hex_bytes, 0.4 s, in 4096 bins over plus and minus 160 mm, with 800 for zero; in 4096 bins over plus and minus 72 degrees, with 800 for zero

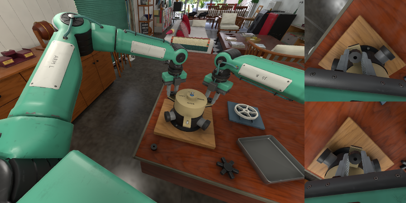R 292 396 456, 0 100 0, 61 0 -79, 28. L 106 396 512, 0 100 0, 96 0 28, 29. Base. Camera 557, 0 67 75, 100 0 0

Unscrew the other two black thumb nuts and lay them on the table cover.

7FA8047FE7FD7FF375FFF8048007FE7FF802372FFC800800800
